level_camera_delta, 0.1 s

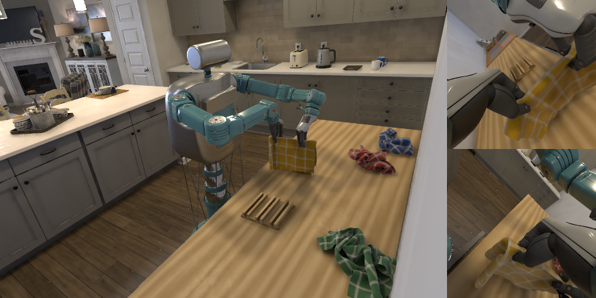R 201 587 1294, 0 100 0, 59 0 81, 0, tips 14 36 124, 19 50 125, 4 50 126. L 308 588 1214, -1 100 1, 61 0 80, 0, tips 13 -35 124, 21 -48 125, 4 -49 124. Base. Camera 1616, -5 43 90, 99 11 0

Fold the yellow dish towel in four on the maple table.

R480506507500500500500t503519494i500488495m501494497 L481506509499499500500t504482493i499512495m501504498 B500500500
